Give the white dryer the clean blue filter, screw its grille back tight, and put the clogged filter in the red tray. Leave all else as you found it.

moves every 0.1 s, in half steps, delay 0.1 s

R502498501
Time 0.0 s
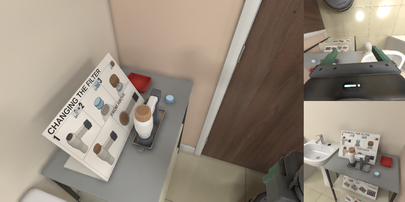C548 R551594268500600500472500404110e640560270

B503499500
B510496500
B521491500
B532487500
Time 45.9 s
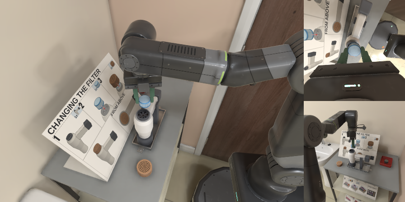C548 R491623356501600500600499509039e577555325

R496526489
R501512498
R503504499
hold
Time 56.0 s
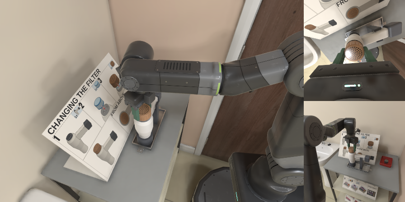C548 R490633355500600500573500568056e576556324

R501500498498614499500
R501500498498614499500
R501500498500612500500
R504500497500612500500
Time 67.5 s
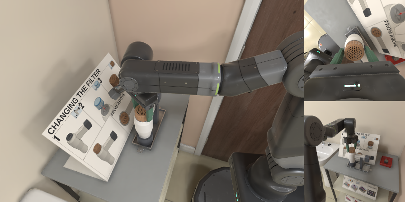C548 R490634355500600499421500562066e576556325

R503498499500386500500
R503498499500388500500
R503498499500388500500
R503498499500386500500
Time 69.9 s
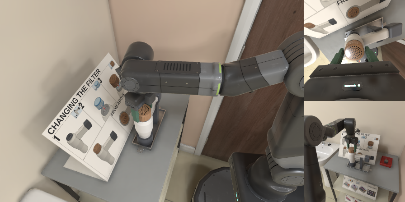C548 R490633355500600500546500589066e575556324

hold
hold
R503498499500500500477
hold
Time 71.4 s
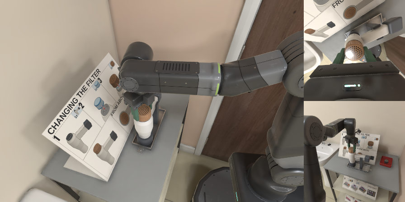C548 R490634355500600500580500560057e575556324

R503498499500612500500
R503498499500612500500
R503498499500614500500
R503498499500614500500
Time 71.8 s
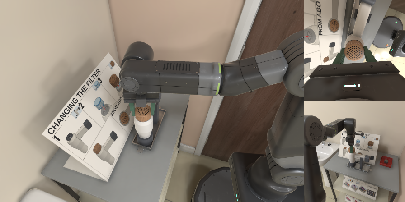C548 R490634355500600499598500481057e576556324

R503498499500612500500
R503498499500612500500
R502498501501614498500
R502498501501614498500
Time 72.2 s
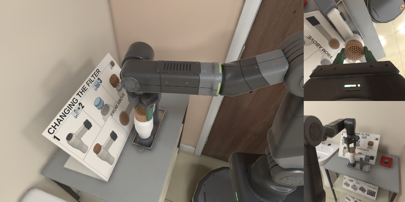C548 R490634355500600500552500415057e576556324

R503498499500612500500
R503498499500612500500
R503498499501614498500
R503498499501614498500
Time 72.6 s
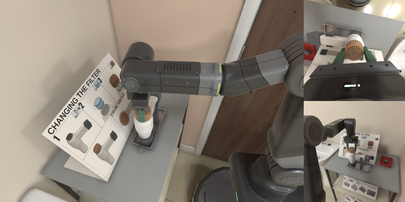C548 R490634355500600500472500404057e576556324

R503498499500612500500
R503498499500612500500
R503498499500614500500
R503498499500614500500
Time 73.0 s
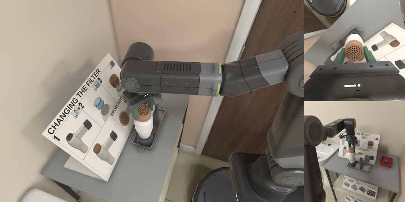C548 R490634355500600500410500456057e576556324

R503498499498614499500
R503498499498612499500
R503498499500612500500
R503498499500614500500
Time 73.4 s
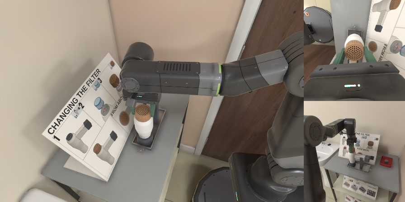C548 R490634355500600500407500537057e576556324

R503498499498614499500
R501498498500612500500
R501498498500610500500
R503498499500592500500
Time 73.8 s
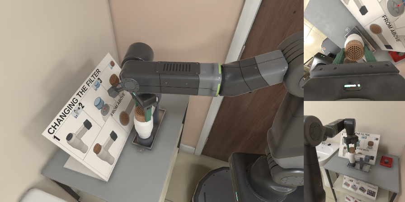C548 R490634355500600500464500593057e575556324

R503498499500570500510
R503498499500538500500
R503498499500514500500
hold
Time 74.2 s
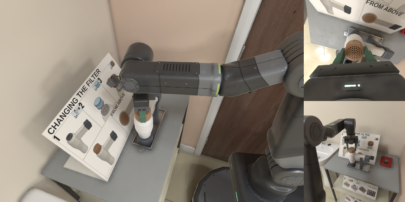C548 R490634355500600500496500600067e575556324

R503498499500496500500
R503498499500478500500
R503498499499456502500
R502498501499432502500
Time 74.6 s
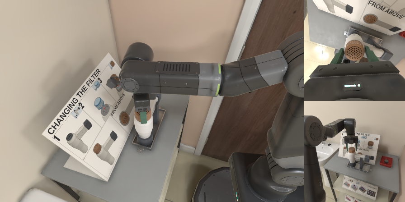C548 R490634354500600500480500598067e576556324

R502498501500414500500
R501500498500406500500
R501500498500404500500
R503498499500404500500
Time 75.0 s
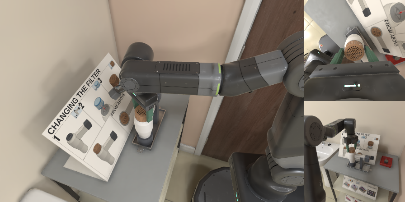C548 R490634355500600500424500565067e575556324

R503498499500404500500
R503498499500406500500
R503498499500408500500
R502498501500422500500
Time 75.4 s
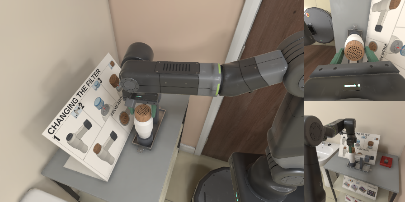C548 R490634354500600500400500501067e575556324

R502498501500442500500
R503498499500468500500
hold
hold
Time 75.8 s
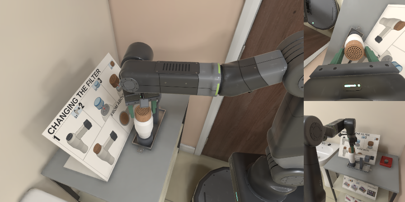C548 R490634355500600500404500474067e575556324

R502500501500500500477
hold
R503498499
hold
R503498499
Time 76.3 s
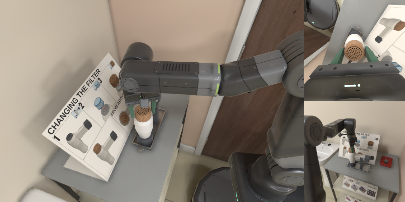C548 R490634355500600500404500474057e575556324

hold
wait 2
R503498499500524500500
R503498499500550500500
R503498499500576500500
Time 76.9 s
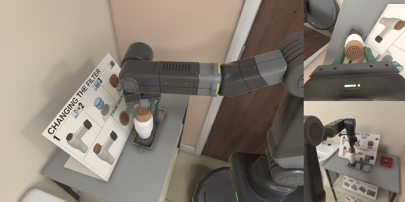C548 R490634355500600500401500485057e575556324

R503498499500594500500
R503498499500602500500
R503498499500600500500
R503498499500584500500
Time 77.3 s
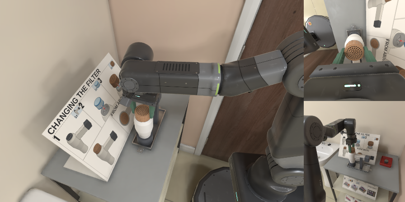C548 R490634355500600500414501551057e575556325

R503498499500568500500
R503498499502552501500
R503498499502540501500
R503498499500532500500
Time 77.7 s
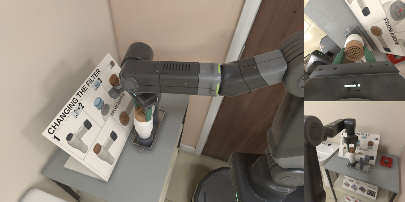C548 R490634355500600500445500583057e575556324

R503498499500524500500
R503498499500514500500
hold
hold
